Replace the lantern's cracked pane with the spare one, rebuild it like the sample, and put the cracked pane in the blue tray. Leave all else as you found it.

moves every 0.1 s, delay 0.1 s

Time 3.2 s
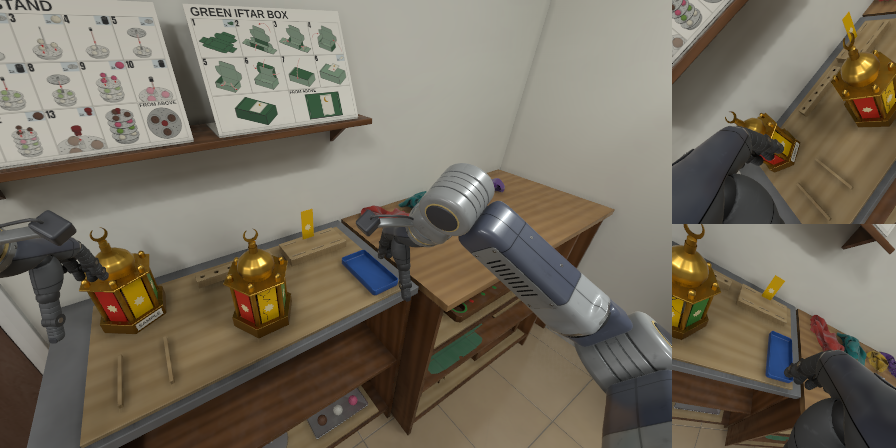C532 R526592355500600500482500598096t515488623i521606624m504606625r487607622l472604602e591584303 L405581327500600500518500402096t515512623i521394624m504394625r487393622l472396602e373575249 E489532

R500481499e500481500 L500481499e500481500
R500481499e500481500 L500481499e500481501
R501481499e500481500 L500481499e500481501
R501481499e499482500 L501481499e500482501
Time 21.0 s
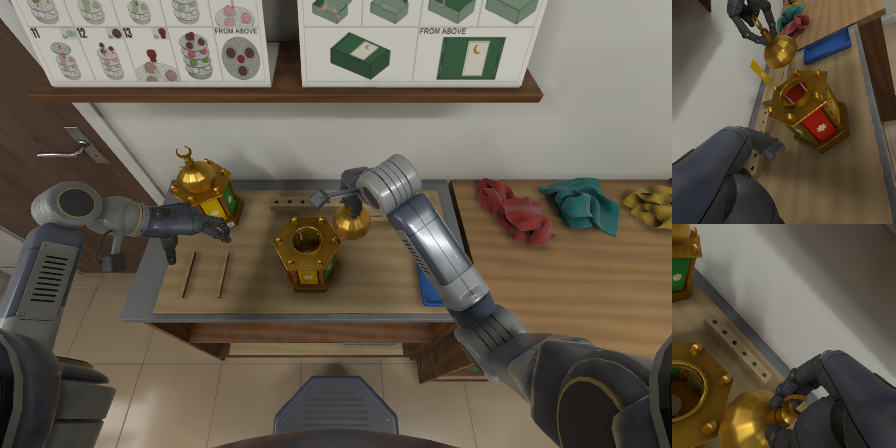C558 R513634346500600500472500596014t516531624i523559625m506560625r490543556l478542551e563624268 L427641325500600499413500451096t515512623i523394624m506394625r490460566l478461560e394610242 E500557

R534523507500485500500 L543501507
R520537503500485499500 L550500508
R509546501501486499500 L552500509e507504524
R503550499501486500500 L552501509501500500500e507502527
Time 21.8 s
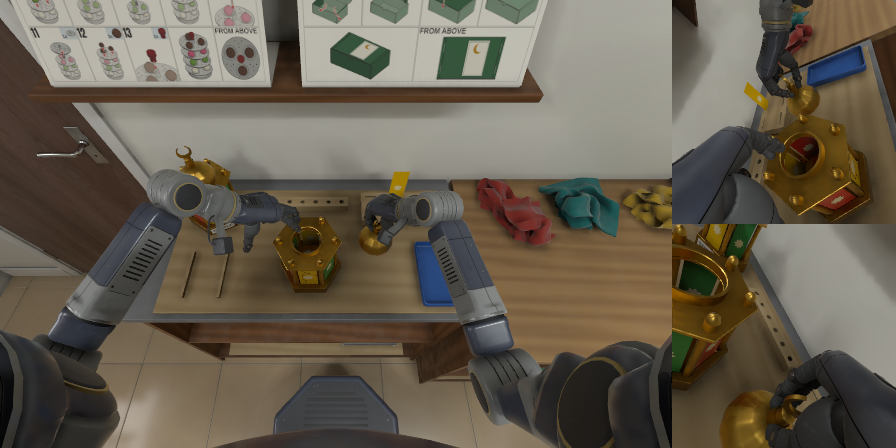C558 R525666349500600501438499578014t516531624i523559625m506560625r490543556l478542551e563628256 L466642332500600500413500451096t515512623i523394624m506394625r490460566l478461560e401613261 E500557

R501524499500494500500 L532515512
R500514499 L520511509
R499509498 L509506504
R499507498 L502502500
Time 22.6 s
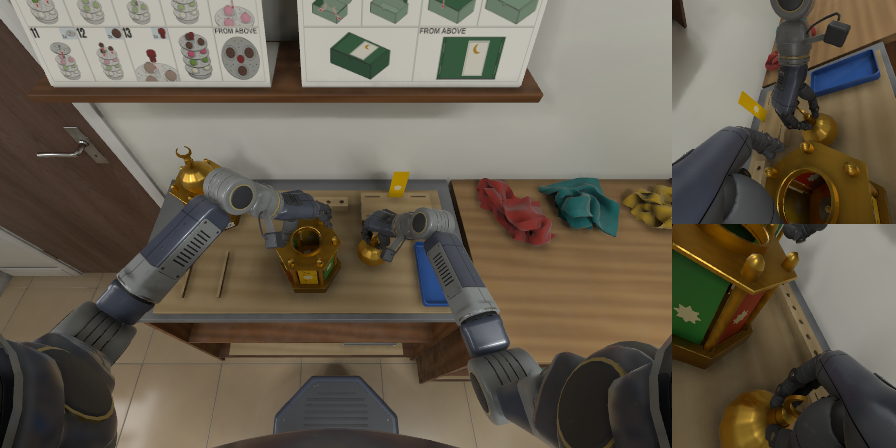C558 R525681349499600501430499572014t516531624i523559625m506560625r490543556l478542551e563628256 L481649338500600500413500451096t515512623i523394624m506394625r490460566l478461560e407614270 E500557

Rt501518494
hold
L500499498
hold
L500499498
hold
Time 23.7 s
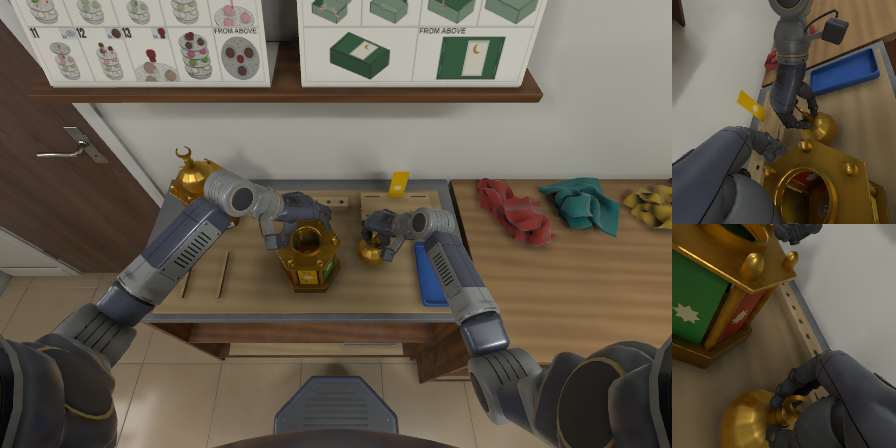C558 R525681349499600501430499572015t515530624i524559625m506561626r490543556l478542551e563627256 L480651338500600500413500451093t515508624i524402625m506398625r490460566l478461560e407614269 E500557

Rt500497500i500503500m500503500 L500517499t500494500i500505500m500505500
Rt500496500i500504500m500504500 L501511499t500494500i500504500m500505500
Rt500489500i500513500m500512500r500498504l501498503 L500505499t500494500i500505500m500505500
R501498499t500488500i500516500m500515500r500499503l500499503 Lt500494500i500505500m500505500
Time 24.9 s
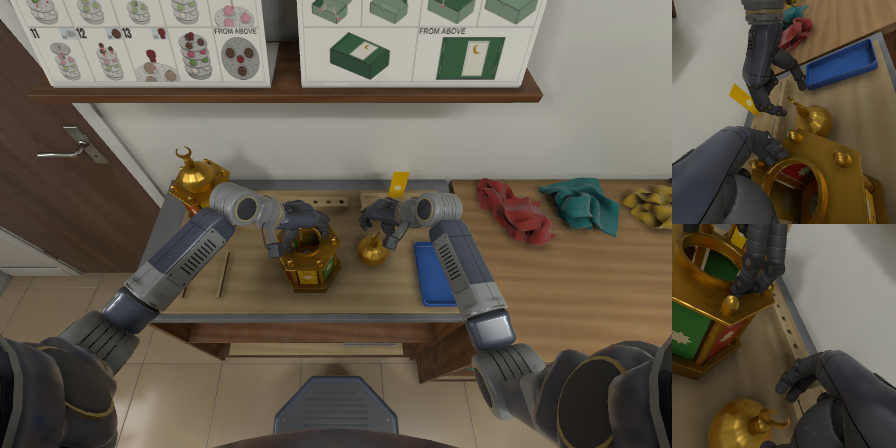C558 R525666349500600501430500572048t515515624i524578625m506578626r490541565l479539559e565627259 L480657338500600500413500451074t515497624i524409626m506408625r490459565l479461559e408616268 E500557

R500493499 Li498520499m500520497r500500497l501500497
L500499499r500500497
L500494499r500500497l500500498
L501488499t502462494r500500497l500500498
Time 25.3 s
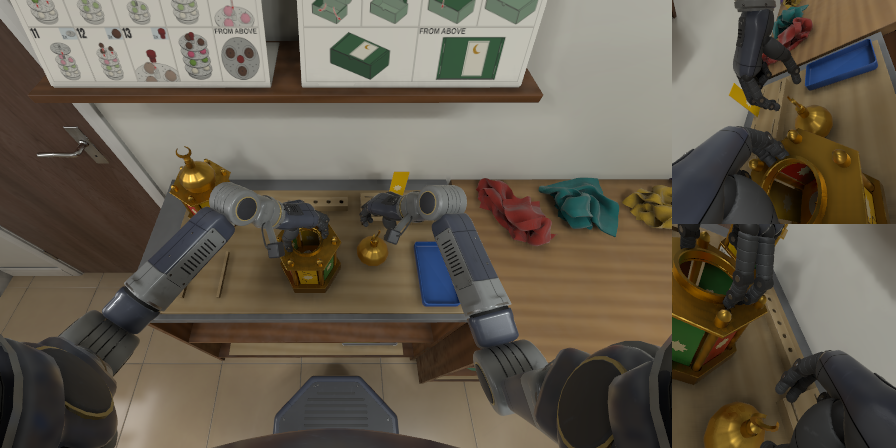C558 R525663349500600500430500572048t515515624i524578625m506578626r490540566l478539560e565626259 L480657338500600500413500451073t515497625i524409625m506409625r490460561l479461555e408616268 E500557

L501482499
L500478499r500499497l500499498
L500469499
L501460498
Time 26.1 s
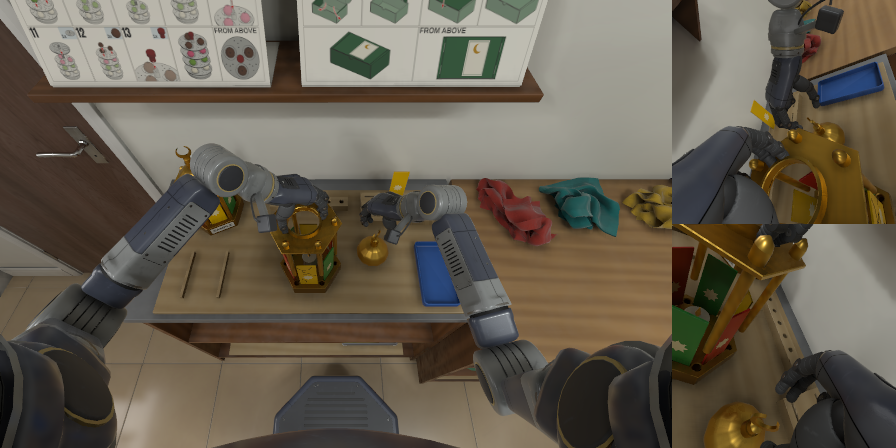C558 R525663349500600500430500572048t515515624i524578625m506578626r490540566l478539560e565626259 L480631338500600500413500451073t515497624i524409625m506409625r490458557l478459552e404606279 E500557

L501465499e496483517
L500477498e497489511
L500488498e499495506
Le500498503
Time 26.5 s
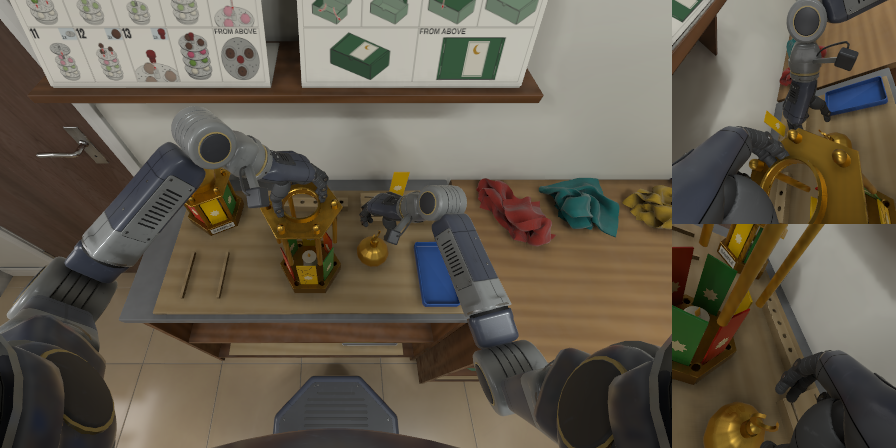C558 R525663349500600500430500572048t515515624i524578625m506578626r490540566l478539560e565627259 L480619338500600500413500451073t515497624i524409625m506409625r490458556l478458551e403601284 E500557

hold
hold
L500498499
hold
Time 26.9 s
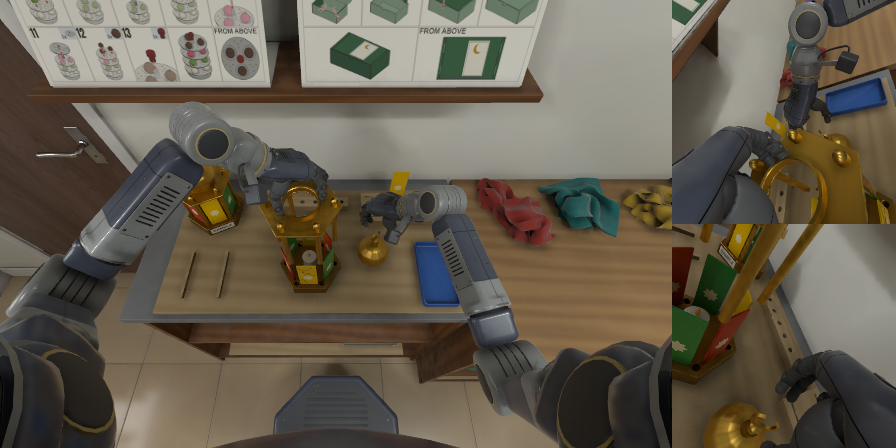C558 R525663349500600500430500572048t515515624i524578625m506578626r490540566l478539560e565626259 L480618338500600500413500451073t515497624i524409625m506409625r490458556l478458551e403601284 E500557

Rt500508500i500492500m500492500 L498498498
Rt500504500i500498500m500498500 L494498497
R498497497500501500500t501514498i499493499m500493498r500500498l501501498 L488498495
R493494495500504501500t500504500i500495500m500494500r500501500l501500500 L479498493
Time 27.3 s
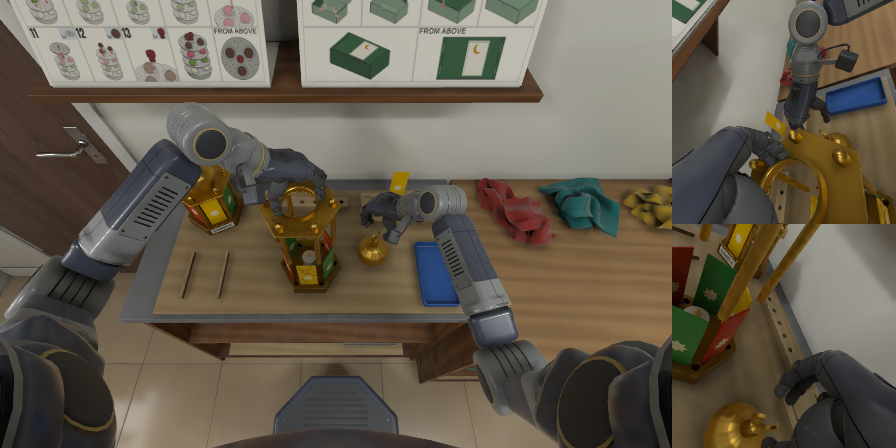C558 R525663349500600500431500572039t515520624i524574625m506574626r490540566l478539560e565627258 L479618337500600500413500451073t515497624i524409625m506409625r490458556l478458551e401602282 E500557

R486490490501508501500t500503500m500495500r500500501 L469498490
R477485484501512500500t499501501i500496501m500497501r500500501 L461498488e484503473
R469483480502516500500t500509498i499496499m500496498r500500499l500500499 L456497486e484502471
R465485479502518500500t500501500i500498500m500499500r500500499l500501500 L454498486e486503470
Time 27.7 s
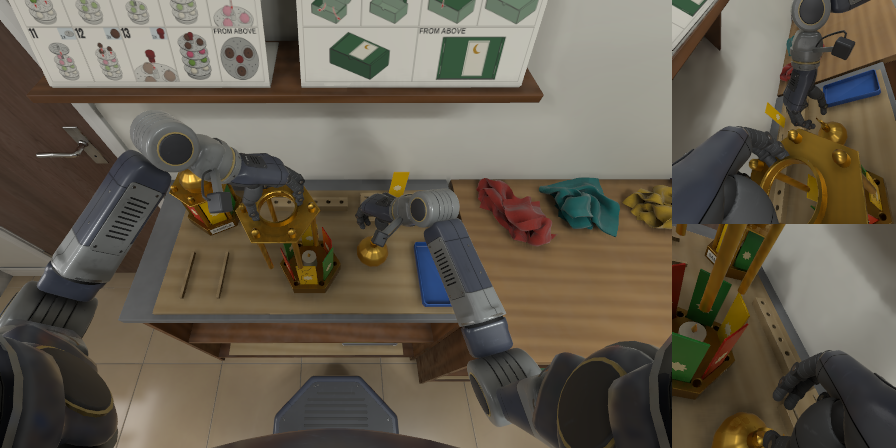C558 R518658344500600501441499581028t515525624i524568626m506568625r490540566l479539560e560629253 L464619334500600500413500451073t515497624i524409625m506409625r490458556l478458551e395604270 E500557

R464489478502519501500t500499500r500500501 L455498486e489503471
R464494478502519501500r500500501 L456498487e490501472
R464498478502519501500 L456498488e491500474
R463501477502518501500l500499500 L456498487e493499476
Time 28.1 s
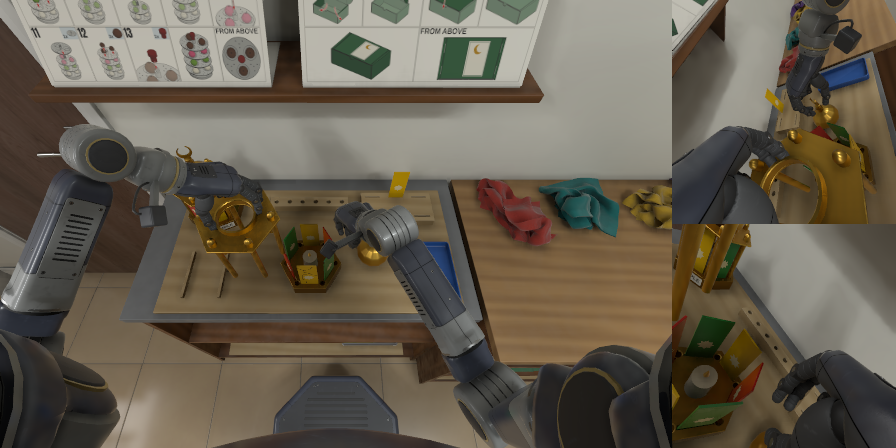C558 R502655336500600505466496594026t515527624i524567626m506567625r490540566l479540560e557629251 L444619329500600500413501451073t515497624i524409625m506409625r490458556l478458551e392605257 E500557

R463502477502518501500 L460498488e494498479
R465502478502518501500 L466497489e494497484
R470501481502516501500 L474497492e495497489
R479501486501512501500 L484498494e497498494
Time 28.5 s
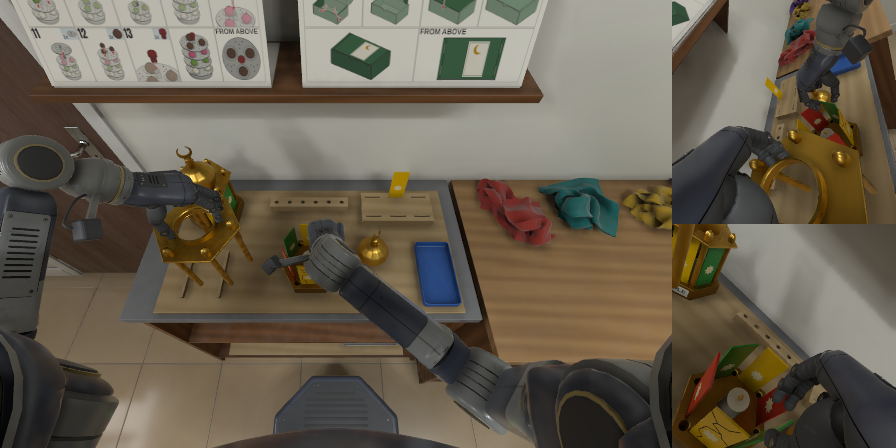C558 R486655327501600508492492599026t515526624i524567626m506567625r490540566l478539560e553628260 L427619325500600500413501451073t515497624i524409625m506409625r490458556l478458551e390605249 E500557

R489500492501507501500 L493498496e498498497
R497500496 L499497498
hold
hold
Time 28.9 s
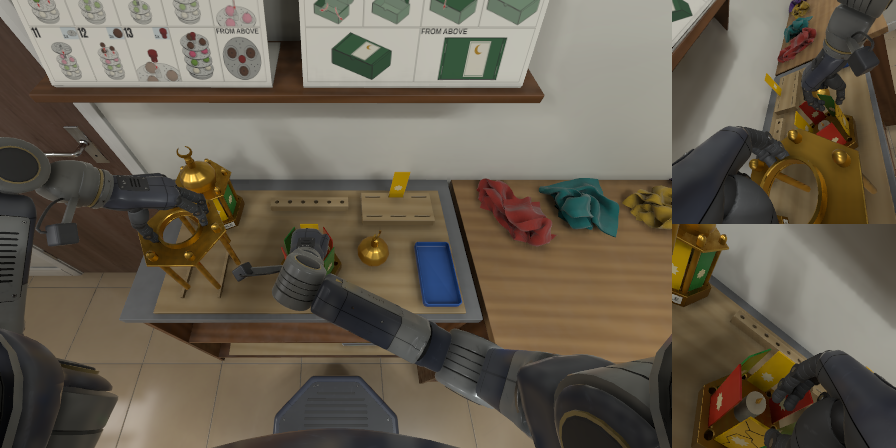C558 R481656324501600509501491600026t515526624i524567626m506567625r490540566l478539560e551627263 L424619324500600500413500451073t515497624i524409625m506409625r490458556l478458551e389605248 E500557

R501499499
hold
hold
L502498498
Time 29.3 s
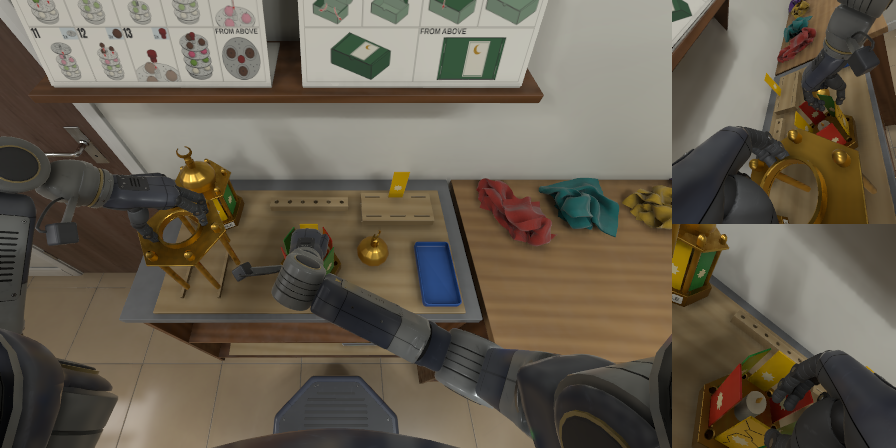C558 R481656324500600509501491600026t515526624i524567626m506567625r490540566l478539560e551627263 L424619324500600500413500451073t515497624i524409625m506409625r490458556l478458551e389604248 E500557

hold
hold
hold
R502503497500501501500t500504500i500494500m500495500
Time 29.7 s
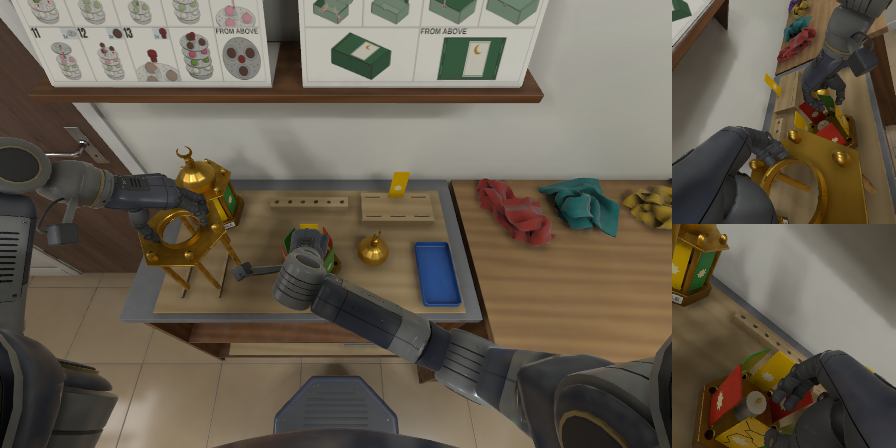C558 R481656324500600509501491600026t515526624i524567626m506567625r490540566l478539560e551627263 L424619324500600500413500451073t515497624i524409625m506409625r490458556l478458551e389605248 E500557

R503508496499501501500
R503516496t500504500i500494500m500495500
R502520497t500504500i500494500m500495500
R502517498i500494500m500495500
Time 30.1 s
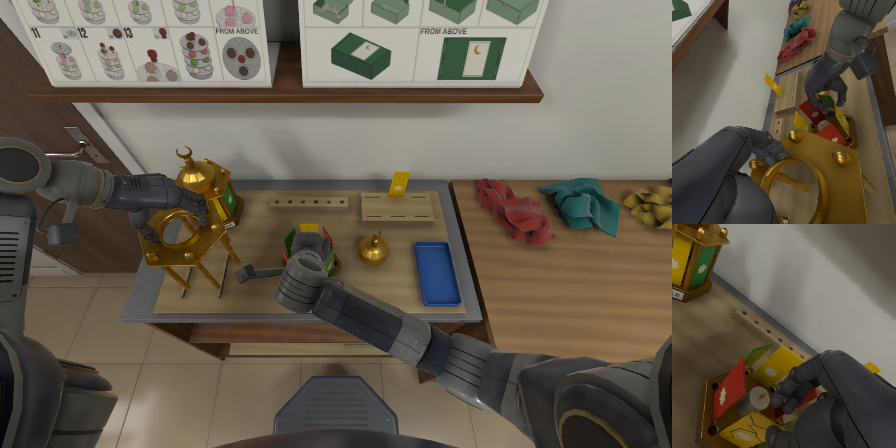C558 R481660323500600508502492600017t515530624i524561626m506562625r490540566l478539560e552628261 L424619324500600500413500451073t515497624i524409625m506409625r490458556l478458551e389605248 E500557

R502512499t500503501i500494500m500495500
Rt500504501i500493500m500495500
R501501499t500505500m500495500
Rt500507500m500495500
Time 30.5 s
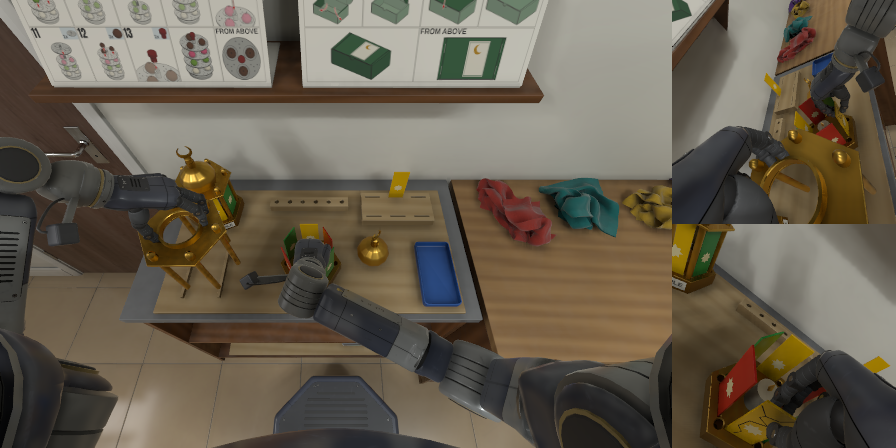C558 R481665323500600508502492600005t515534625i524553626m506556626r490540566l478539560e552628259 L424619324500600500413500451073t515497624i524409625m506409625r490458556l478458551e389605248 E500557

Rt500507500m500496500
Rt500504498i499495498m500499499
Rt501508496i498492497m500497497r500500498l501501498
Rt501513494i497490496m500495496r500500497
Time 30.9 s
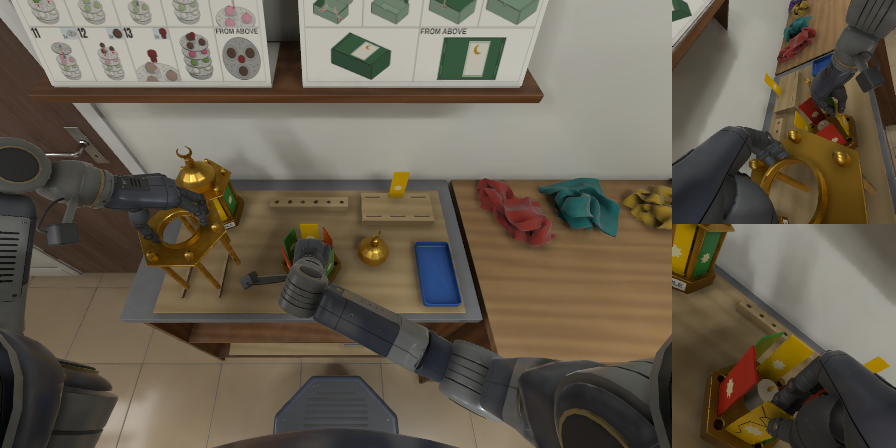C558 R481665323500600508502492600000t515537625i524551626m506553626r490540566l478539560e552628259 L424619324500600500413500451073t515497624i524409625m506409625r490458556l478458551e389605248 E500557

R501498498r500500497l501500497
R501493498r500500497l501500497
R501487498t502513496r500500497
R502481499r500500497l500500498
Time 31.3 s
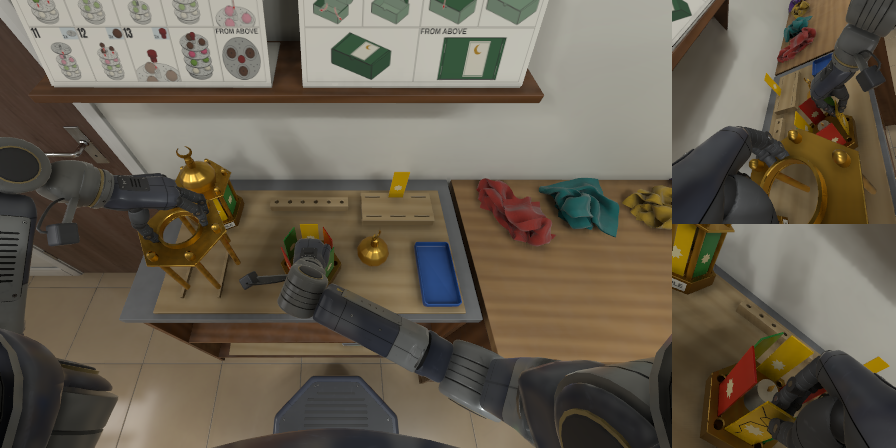C558 R481664323500600508502492600000t515538624i524551626m507552624r490540562l479539556e552628259 L424619324500600500413500451073t515497624i524409625m506409625r490458556l478458551e389605248 E500557

R502478499m499497499r500500497l500500498
R501480499
R501485499i498492497m499496498r500501497l500501498
R501491499
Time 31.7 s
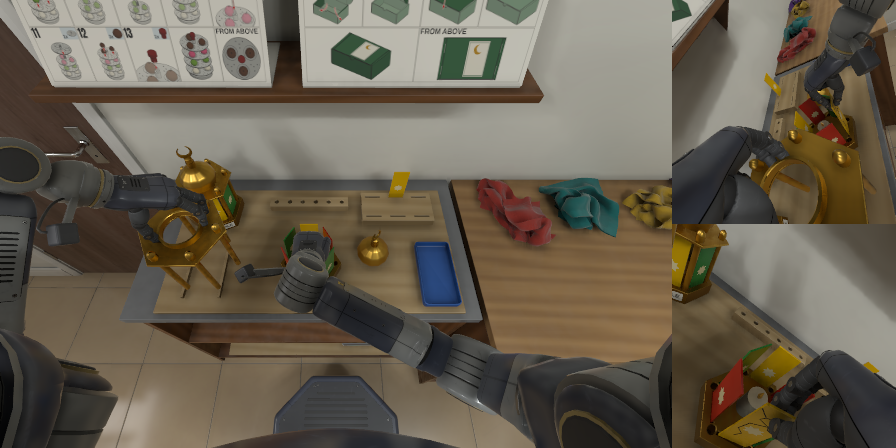C558 R481655323500600508502492600000t515538624i524550626m506553625r490540559l479540554e551627262 L424619324500600500413500451073t515497624i524409625m506409625r490458556l478458551e389605248 E500557

hold
Rm500495498r500501498l500501498
Lt503462494r500499500
R503500498
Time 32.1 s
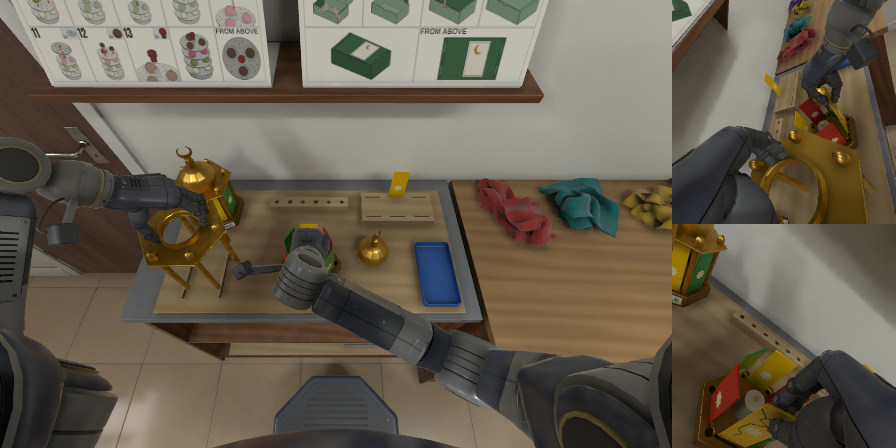C558 R481654323500600508502492600000t515538624i524550626m506553625r490541557l479541552e551627262 L424619324500600500413500451073t515497624i524409625m506409625r490458556l478458551e389605248 E500557

R507499495t502511497i498494498m500496498r499502499
R514499492t502510497l500501500
R527499488t502509497m500497498
R540500486499500500500i498495498
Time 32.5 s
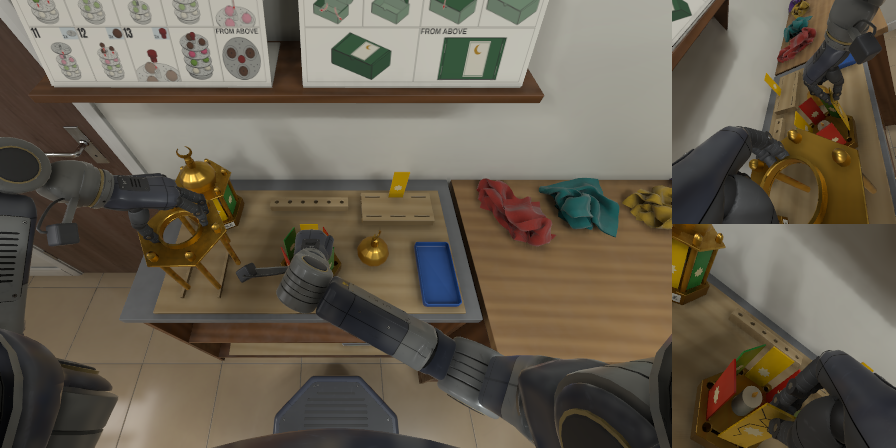C558 R485654321500600508502492600000t515538625i524550626m506553625r490543556l478542551e554629253 L424619323500600500413500451073t516497624i524409625m506409625r490457556l478458551e390605248 E500557

R549501493494501500500t502509497 L502497498
R553503503490502499500i499496499m499497499
R554505511488502499500t503509497i500498499r500500501l501499500
R554506514487502499500
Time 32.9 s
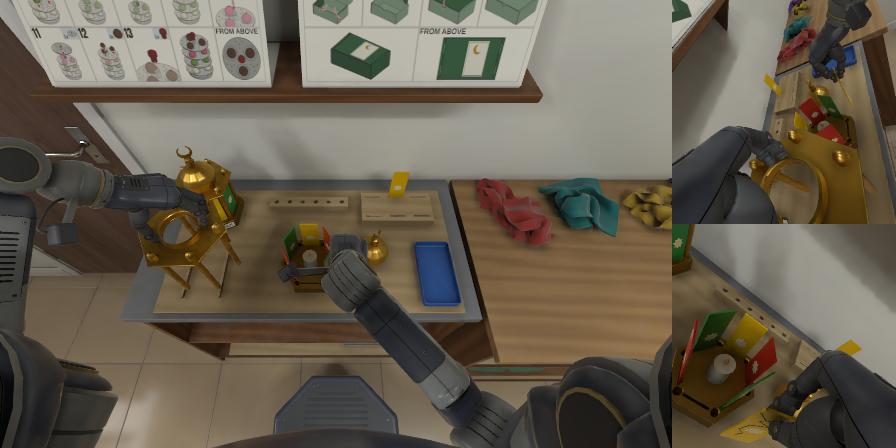C558 R506655320500600497503503600000t514537624i524549625m506553625r490543556l478542551e553630238 L424619324500600500413500451073t516497624i524409625m506409625r490457556l478458551e389605249 E500557

R554506514487502499500i499496499l501499501
R553506513487502499500
R553506512487502499500
R554505513488502499500
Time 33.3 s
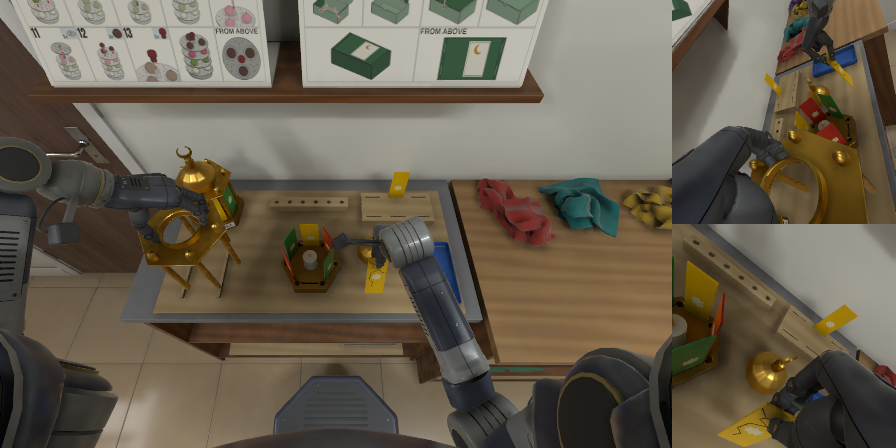C558 R529658325500597477507522597000t515538624i524551626m506553625r490543557l479541552e554630244 L424619324500600500413500451073t516497624i524409625m506409625r490457556l478458551e389605248 E500557

R554505513488502500500e516497528
R554506513488502500500
R554506513488502499500
R551506513488501499500 Lt501462494
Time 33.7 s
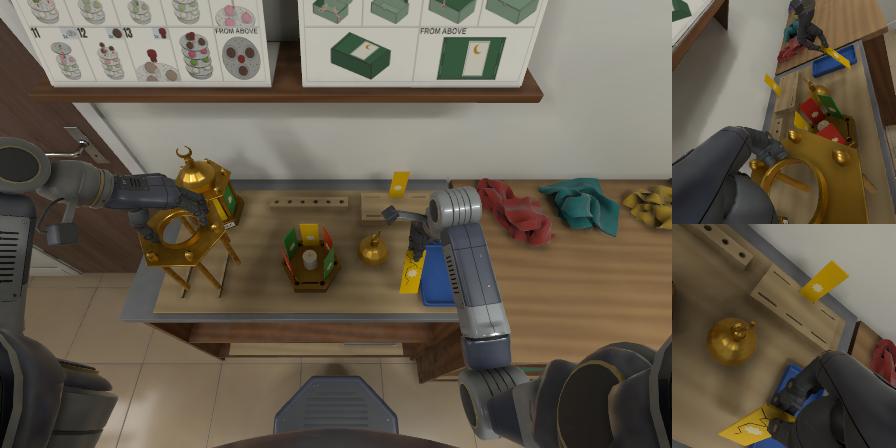C558 R552660330500592460509540591000t515538624i524550626m506553625r490543557l479541552e562628256 L424619324500600500413500451073t516497624i524409625m506409625r490457556l478458551e389605248 E500557

R543508510490501499500
R533511505492501499500t502507498i498495498m500498499
R519517499
R507522495
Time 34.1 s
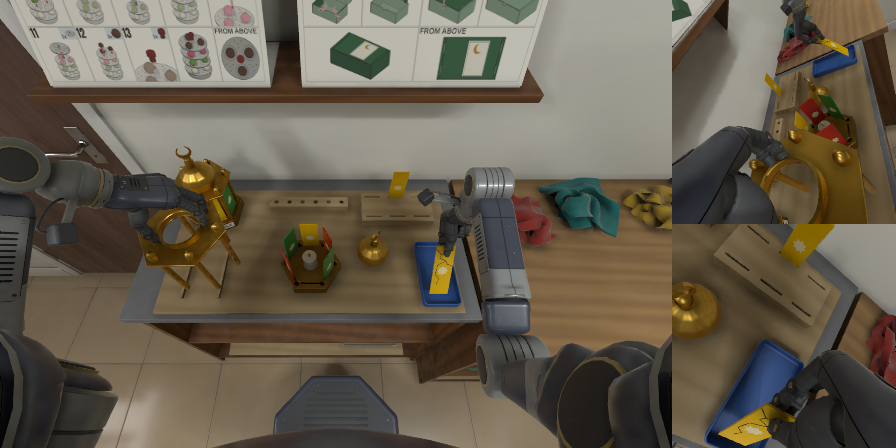C558 R569665333500585447511553584000t515537624i524550626m506553625r490543557l479541552e566625263 L424619323500600500413500451073t516497624i524409625m506409625r490457556l478458551e389605248 E500557

R501521493500500500500t502508498
R500517496500499501500
R500517505498495503500
R501518514496492506500
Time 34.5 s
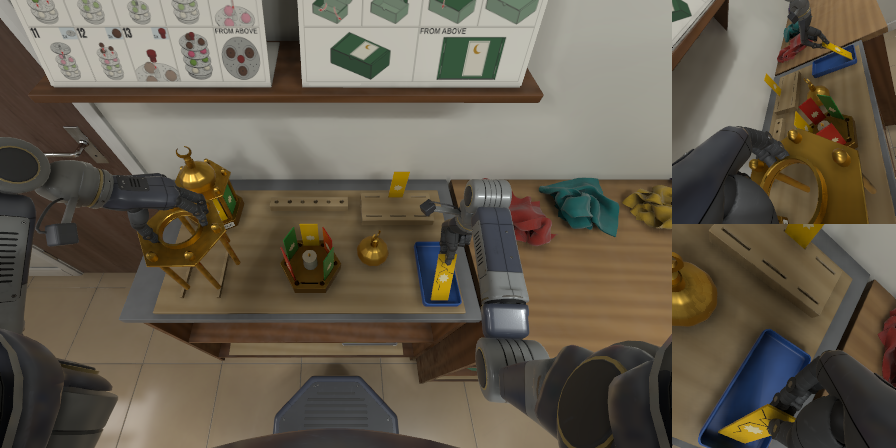C558 R570674332499584446509554584000t515537624i524550626m506553625r490543557l479541552e566625263 L424619324500600500413500451073t516497624i524409625m506409625r490457556l478458551e389605248 E500557

R501521519494494505500
R501522517494498502500
R500519512496500500500
R500515507497500500500
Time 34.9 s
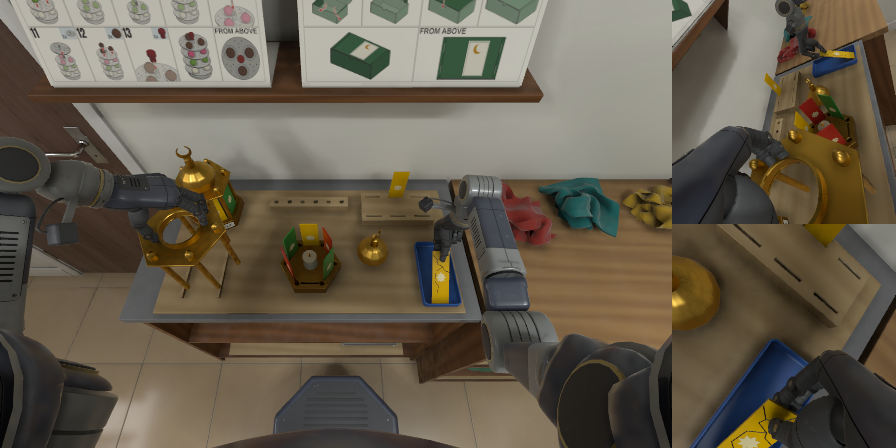C558 R570682339499579439500561579000t515537624i524551626m506553625r490543557l479541552e569621272 L424619324500600500413500451073t516497624i524409625m506409625r490457556l478458551e389605248 E500557

R500508502
hold
hold
hold
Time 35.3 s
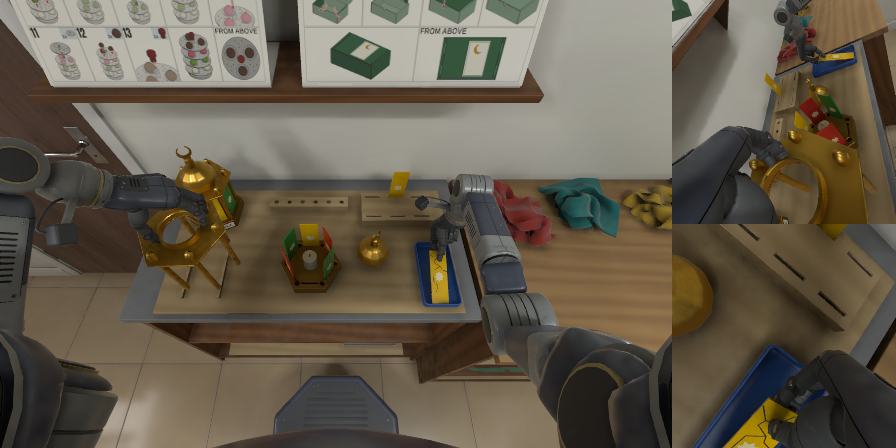C558 R570685341499577436500564577001t515537625i524552626m506554625r490543557l479541552e569619277 L424619323500600500413500451073t516497624i524409625m506409625r490457556l478458551e389605248 E500557

hold
R501503500502500500500t501505499i499495499m500498499 Lt500462495m500519498
R501507502503500500500t500501500i500499500m500499500
R501509502507500500500t500499500i499500500m500501500
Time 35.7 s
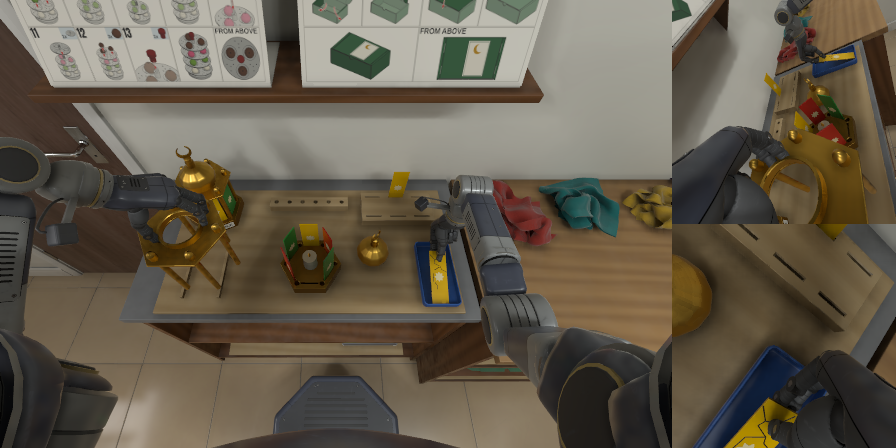C558 R570687341499578438501562578004t514535625i525553627m506554626r490543557l479541552e569619276 L424619323500600500413500451073t515497624i524409625m506409625r490457556l478458551e389605248 E500557

R501509501511500500500t500499499i499502500m500503500
R501508499514500500500t501499499i500503499m500504499
R501507498516500500500t501498499i500506499m500506500r500500501l500500501
R501505498517500500500t501491499i501517498m500511500r500500503l500499504
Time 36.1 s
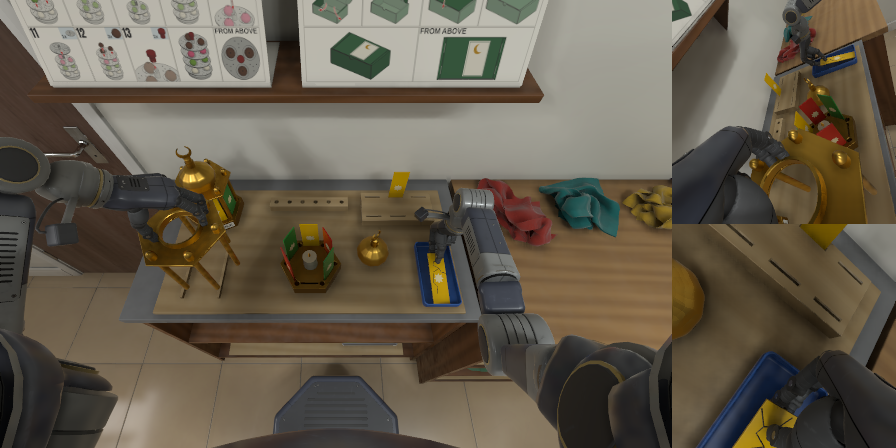C558 R570691343499589454501546589012t515531625i524557627m506558625r490543557l478541552e566624266 L424619323500600500413500451073t514497624i524410625m506409625r490457556l478458551e389605248 E500557

R501502498518500500500t501490499i499517497r500498506l500499503
R500499499518500501500t500494500i499510499r500499504 Lt503462494
R501497500516501500500t500501500i499500500l501498503
R501491500510501500500i500496501r500500502
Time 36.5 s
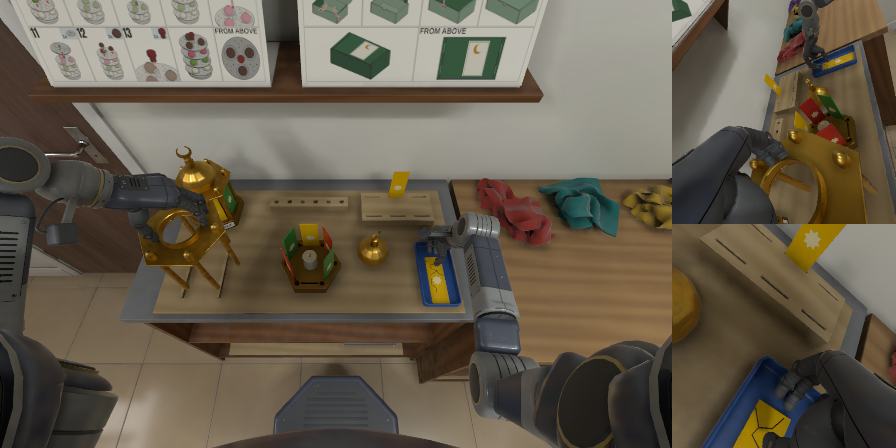C558 R570692344499598478501522598031t515523624i524572625m506567626r490542562l478540556e561628253 L424619324500600500413500451073t514497624i524410625m506409625r490457556l478458551e389605248 E500557

R500484499505500500500i500496501l501499503
R499472502504500500500r500500502
R496462507505500500500r500500502
R488461519507499500500l500501501
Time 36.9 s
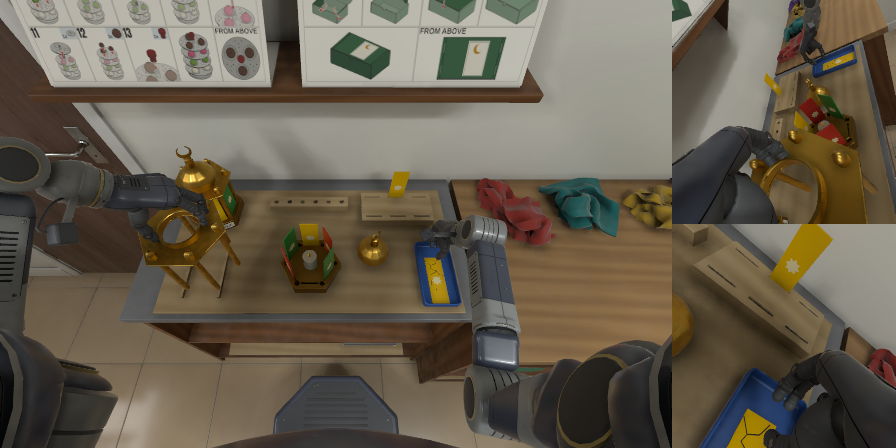C558 R569680346500599486502514599027t515526624i524568626m506567626r490541565l479539558e559629250 L424619324500600500413500451073t515497624i524409625m506409625r490457556l478458551e389605248 E500557

R481467530509498501500r500499501
R477471537509498501500e512494523
R476473540509499500500r500499501e512492526
R476475540510499500500
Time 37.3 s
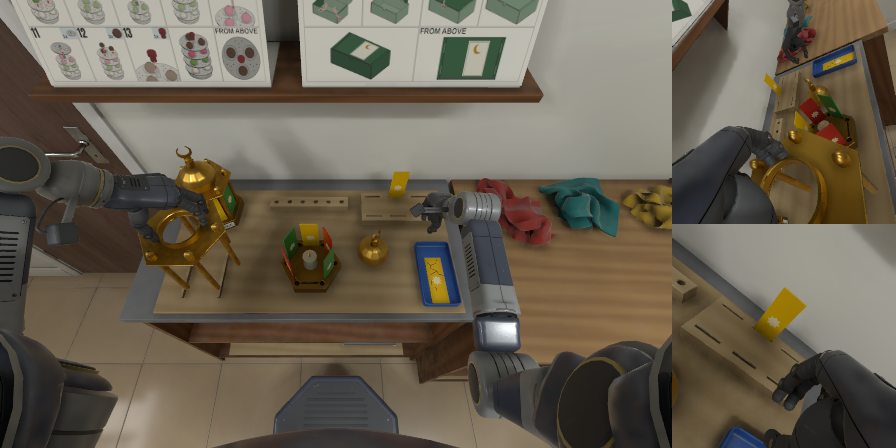C558 R559667362500600499499501600027t515526624i524568626m506567626r490541566l479539559e563627259 L424619324500600500413500451073t515497624i524409625m506409625r490457556l478458551e389605248 E500557

R477476540510498501500
R480479543509498501500
R483483546508499500500 Lt504462494i498520499
R488489546505500500500
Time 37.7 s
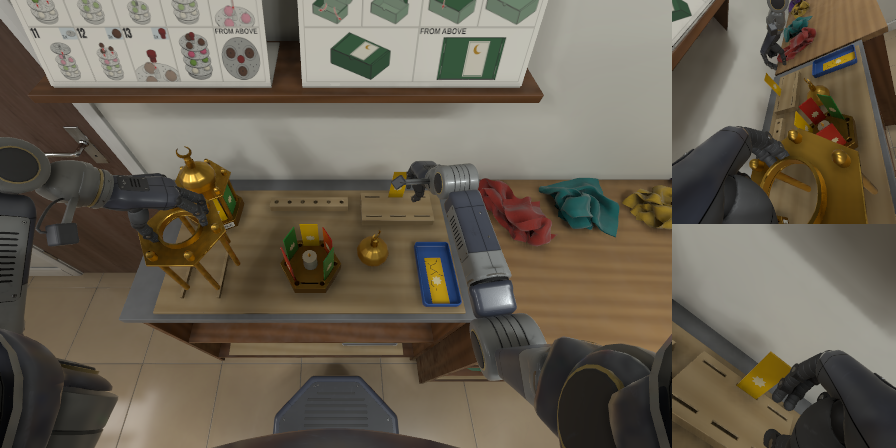C558 R550658382499599512497488599027t515526624i524568626m506567626r490540566l479539559e565621274 L424619323500600500413500451073t515497624i524409625m506409625r490457556l478458551e389605248 E500557

R493494543
R497498532
R500500519
R502500507
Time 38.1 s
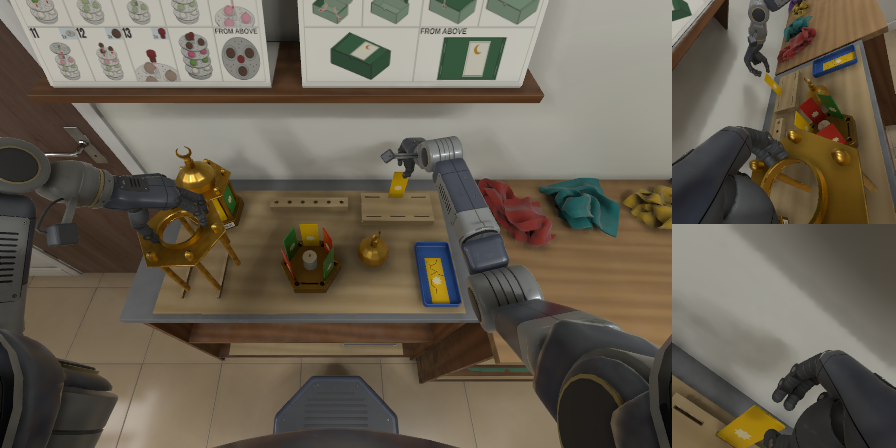C558 R548657397499599513497487599027t515526624i524568626m506567626r490540566l479539559e564613286 L424619323500600500413500451073t517497624i524409625m506409625r490457556l478458551e389605247 E500557

R502499501
hold
Lt501462494
hold
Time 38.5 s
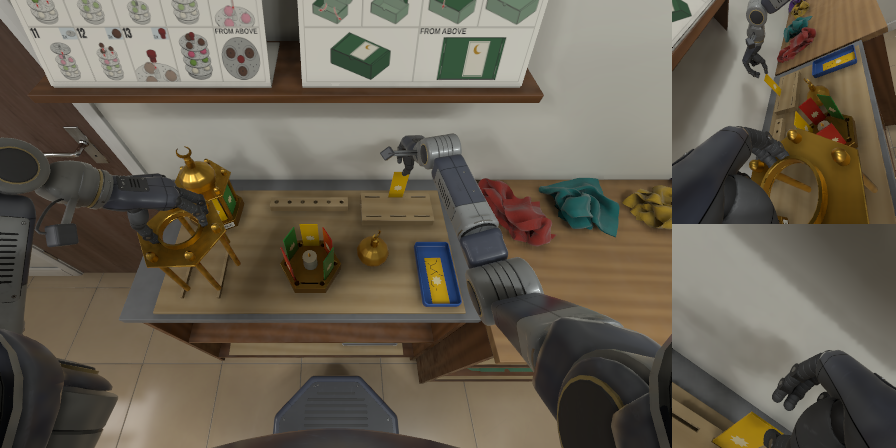C558 R548657398499599514497486599027t515526624i524568626m506567626r490540566l479539559e564612288 L424619323500600500413500451073t516497624i524409625m506409625r490457556l478458551e389605248 E500557

R501501498t500504501i500493500m500494500
R501504498501501500500t500504501
R501510497501502500500t500505500i500493500m500494500
R500517497t500507499i500493499m500494499
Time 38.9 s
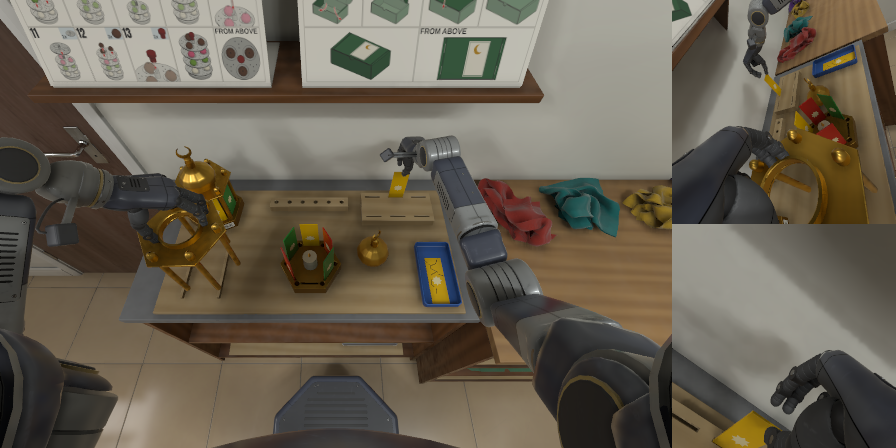C558 R548660397500599514498486599017t515530625i524561626m506562626r490540566l479539559e563613287 L424619323500600500413500451073t516497624i524409625m506409625r490457556l478458551e389605247 E500557

R500518498t500506499i500493499m500494499
R501513499t500505500i500494500m500495500
R502507499t500504500i500495500m500496500 Lt500462494
Rt500504500i500495500m500496500
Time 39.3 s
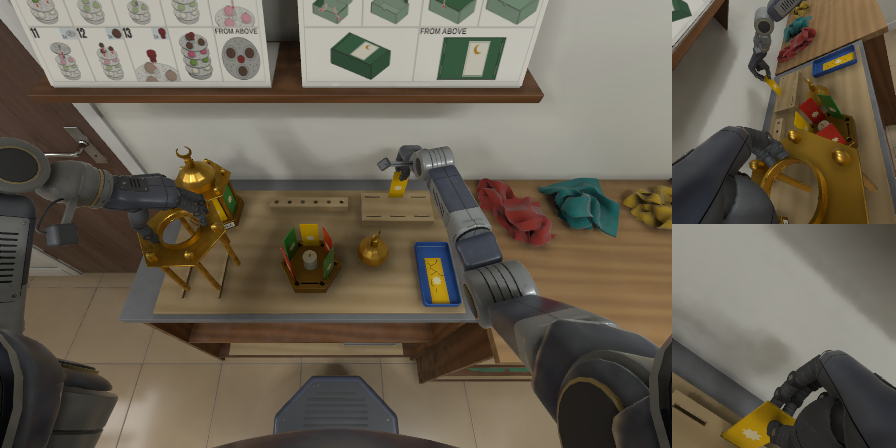C558 R548666397500599514499486599004t515536624i524554626m506555625r490540566l479539559e563613287 L424619323500600500413500451073t516497624i524409625m506409625r490457556l478458551e389605247 E500557

R501500498t500505500m500495500
Rt500502499i499498499m500500499
Rt500507497i498496498m500499498r500500498l500500499
Rt501512495i498494497m500497497r500500497l500500497
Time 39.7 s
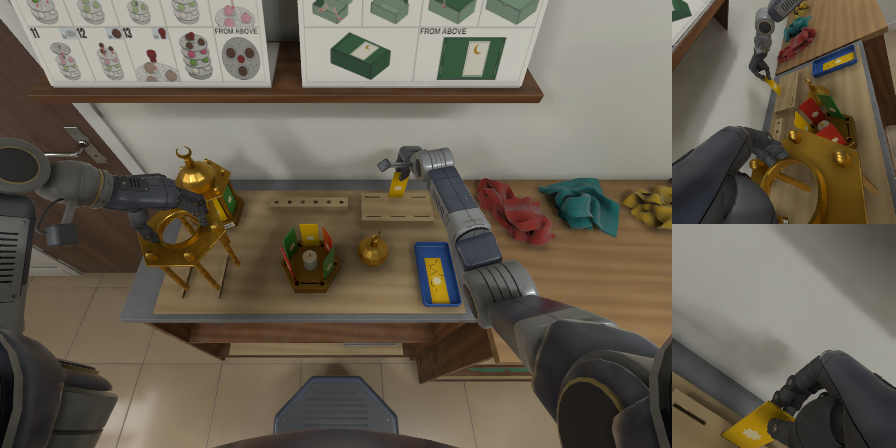C558 R548666397500599514499486599001t515537625i524552626m506553625r490540566l479539559e563613287 L424619323500600500413500451073t515497624i524409625m506409625r490457556l478458551e389605248 E500557

Rm500496498l501500497
Ri499493497r500500497
R501496499r500500497l501501498
R501492498l501500498
